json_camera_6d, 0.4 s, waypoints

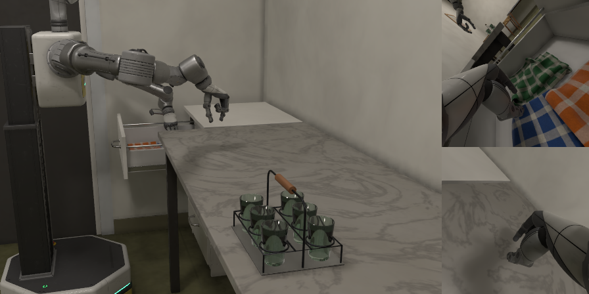R -18 -113 1909, 0 96 26, 85 -14 51, 17, tips 15 27 134, 16 74 136, 7 47 80, -11 43 71. L -255 -32 2565, 18 97 15, -22 -11 97, 21, tips 14 -25 134, 16 -77 135, 7 -47 80, -11 -44 72. Base. Camera 1319, 0 -96 -26
{"right": {"position": [-0.018, -0.113, 1.909], "rotation": [-0.533, -0.220, 0.817, 0.846, -0.143, 0.514], "gripper": 0.017, "thumb": [0.015, 0.027, 0.134], "index": [0.016, 0.074, 0.136], "middle": [0.007, 0.047, 0.080], "ring": [-0.011, 0.043, 0.071]}, "left": {"position": [-0.255, -0.032, 2.565], "rotation": [-0.959, 0.209, -0.189, -0.215, -0.112, 0.970], "gripper": 0.021, "thumb": [0.014, -0.025, 0.134], "index": [0.016, -0.077, 0.135], "middle": [0.007, -0.047, 0.080], "ring": [-0.011, -0.044, 0.072]}, "base": [0.000, 0.000, 0.000]}

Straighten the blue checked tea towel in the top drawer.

{"right": {"position": [-0.019, -0.113, 1.909], "rotation": [-0.533, -0.221, 0.816, 0.846, -0.143, 0.514], "gripper": 0.018, "thumb": [0.015, 0.027, 0.134], "index": [0.017, 0.074, 0.136], "middle": [0.007, 0.047, 0.080], "ring": [-0.011, 0.043, 0.071]}, "left": {"position": [-0.248, -0.008, 2.573], "rotation": [-0.956, 0.213, -0.202, -0.215, -0.040, 0.976], "gripper": 0.020, "thumb": [0.015, -0.025, 0.134], "index": [0.016, -0.076, 0.135], "middle": [0.007, -0.047, 0.079], "ring": [-0.011, -0.044, 0.072]}, "base": [0.000, 0.000, 0.000]}
